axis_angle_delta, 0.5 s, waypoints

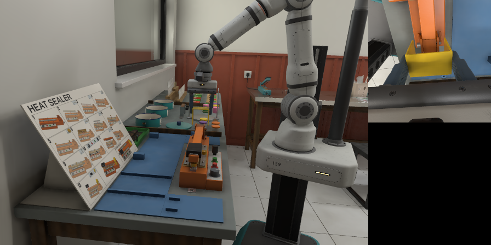R 214 -346 967, 0 0 -100, 35 -94 0, 65. Base. Camera 1154 49 1201, -86 -43 -27, -45 89 3

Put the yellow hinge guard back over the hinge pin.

position: 0.2 0.0 -4.3; rotation: -0.91 -0.42 0.07 0.3; gripper: 5.5
base: 0.1 0.0 0.0
